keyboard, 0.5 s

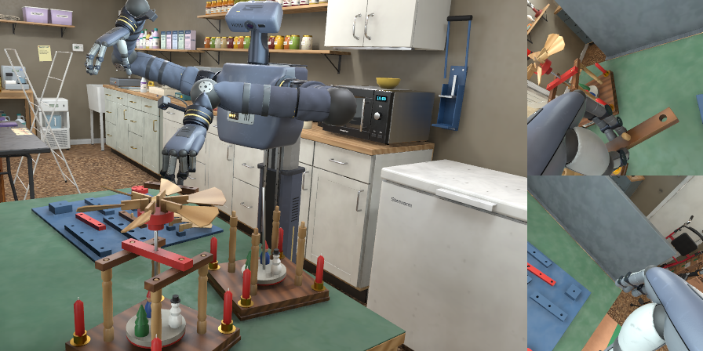R -461 54 1428, 0 100 0, -66 0 -75, 96, tips 15 -12 123, 21 106 124, 4 106 125, -13 107 122, -28 104 102. L -179 276 975, -1 100 -1, 33 1 94, 13, tips 15 -31 124, 24 -59 126, 7 -60 125, -10 -42 57, -22 -41 52. Base. Camera 466, 1 24 97, 100 -5 0

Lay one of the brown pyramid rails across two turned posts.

L> d110 r56 s59 q19 x13 ring 0 -1 -1
